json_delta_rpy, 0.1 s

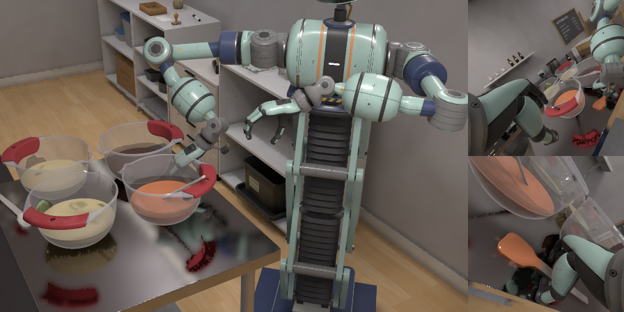R 272 -437 -4, -16 -12 -98, 57 -82 0, 23, tips 16 20 106, 17 73 107, 6 43 74, -10 41 66. L 429 -161 270, 11 -32 -94, -29 90 -34, 59, tips 15 -10 124, 21 -84 126, 4 -84 125, -13 -84 122. Camera 1859 98 988, -86 -20 -47, -23 97 1

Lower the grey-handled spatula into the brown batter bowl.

{"right": {"position": {"x": -0.2, "y": 0.2, "z": -0.3}, "grip": 0.20, "thumb": {"thumb_x": 0.5, "thumb_y": 2.5, "thumb_z": 0.0}, "index": {"index_x": 0.2, "index_y": -3.0, "index_z": 0.4}}}
